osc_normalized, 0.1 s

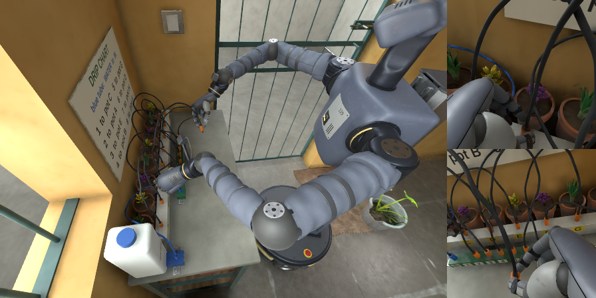R 597 -43 172, -16 69 -71, 98 1 -21, 2, tips 16 35 125, 16 58 126, 7 45 62, -10 43 56, -22 42 51. L 700 200 93, 51 -39 -77, -61 -79 0, 7, tips 15 -31 124, 15 -63 125, 6 -43 74, -10 -41 66, -21 -39 60. Base. Camera 445 585 751, 5 -66 -75, -99 -14 6

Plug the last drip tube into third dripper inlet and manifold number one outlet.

[0.000, 0.000, 0.000, 0.000, 0.000, 0.000, 1.00, 0.000, 0.000, 0.000, 0.000, 0.000, 0.000, 0.000, 0.000, 0.000, 0.000, 0.000, 0.000, 0.000, 0.000, 0.000, 0.000, 0.000, 0.000, 0.000, 0.000, 0.000, 0.99, 0.000, 0.000, 0.000, 0.000, 0.000, 0.000, 0.000, 0.000, 0.000, 0.000, 0.000, 0.000, 0.000, 0.000, 0.000, 0.000, 0.000, 0.000]
